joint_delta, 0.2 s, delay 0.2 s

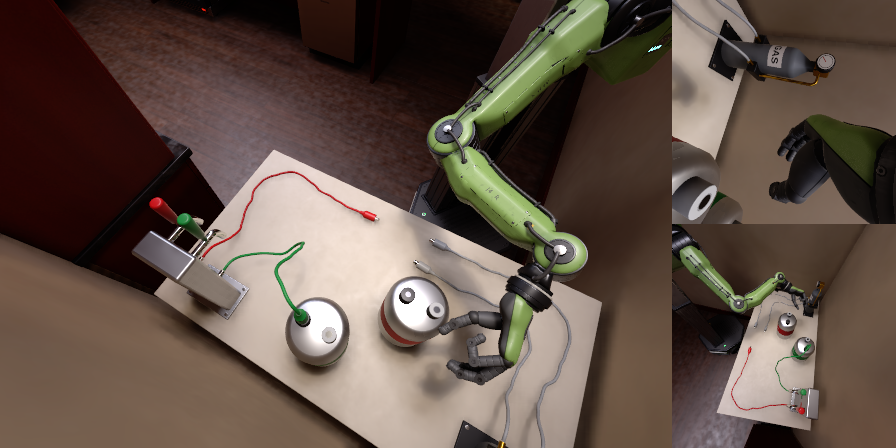R joints 9 61 94 -76 -5, 460 -658 292, -26 -85 -46, 97 -25 -7, 40, tips 15 20 125, 24 74 126, 6 75 125, -10 40 66. Torso joints 740. Base. Camera 425 -843 856, -41 15 -90, 39 92 -3

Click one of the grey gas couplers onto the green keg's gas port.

R496503500502504501t500499500i500500500m500500500r500500499 B500500567
